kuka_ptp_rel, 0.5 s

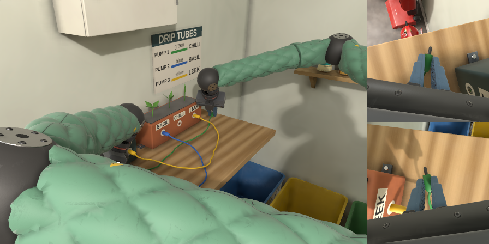R joints 109 43 -113 99 75 -94 -60, 858 -315 57, 21 -47 -86, -91 -41 0, 13. L joints 115 39 -121 102 -100 88 126, 835 279 44, 21 46 -86, 91 -41 0, 12. Torso joints 513. Base. Camera 236 611 541, 58 -69 -43, -76 -65 0

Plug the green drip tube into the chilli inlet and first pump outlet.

R: PTP_REL {A1 2.23, A2 1.22, A3 0.77, A4 4.43, A5 -1.69, A6 6.94, A7 -14.86}
R: GRIP(0.0)
L: PTP_REL {A1 1.31, A2 2.50, A3 1.02, A4 3.83, A5 -3.92, A6 -6.23, A7 -14.57}
L: GRIP(0.0)
